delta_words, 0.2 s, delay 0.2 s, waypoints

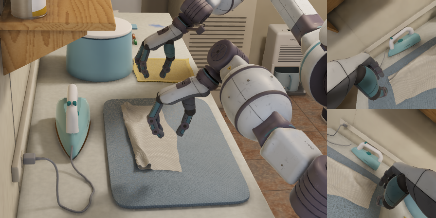R 11 706 1631, -7 100 -1, -99 -7 -15, 35, tips 21 30 153, 30 86 155, 5 86 155. L 60 706 1248, -7 100 0, 99 7 12, 35, tips 21 -30 153, 30 -85 154, 6 -85 155. Camera 851, 3 46 89, 100 -6 0

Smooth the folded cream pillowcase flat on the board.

R right 16 up 22 away 21 tipaway 1 tipright 4 open 1t500500500i500499500 L right 25 up 22 near 9 ccw 2 tipright 4 open 1t500499500i500500500m500500500
